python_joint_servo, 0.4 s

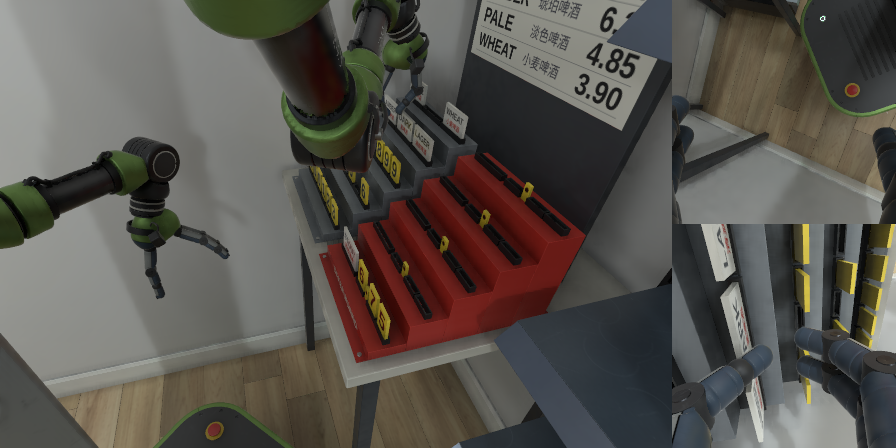R joints -20 37 80 -28 -94 -126, 675 -46 224, -1 12 -99, -76 65 9, 16, tips 0 -17 146, 12 16 146, -12 16 146. L joints 3 -29 114 2 -110 -40, 241 165 -28, 14 -44 -89, -83 43 -34, 126, tips 0 75 145, 12 -74 147, -12 -74 147. Torso joints 669. Base. Camera -70 -391 549, 65 43 -62, 55 -83 1
right.servo_j([-0.343, 0.637, 1.402, -0.487, -1.637, -2.190])
right.gripper.move(0.016)
right.move_thumb(0.000, -0.017, 0.146)
right.move_index(0.012, 0.016, 0.146)
right.move_middle(-0.012, 0.016, 0.146)
left.servo_j([0.058, -0.510, 1.986, 0.036, -1.921, -0.702])
left.gripper.move(0.126)
left.move_thumb(0.000, 0.075, 0.145)
left.move_index(0.012, -0.074, 0.147)
left.move_middle(-0.012, -0.074, 0.147)
torso.move(0.669)
base.move(0.000, 0.000, 0.000)

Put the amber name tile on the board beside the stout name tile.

right.servo_j([-0.354, 0.862, 1.010, -0.476, -1.447, -2.071])
right.move_thumb(0.000, -0.017, 0.145)
right.move_index(0.012, 0.016, 0.147)
left.servo_j([0.058, -0.511, 1.987, 0.036, -1.921, -0.701])
base.move(0.000, 0.000, 0.001)
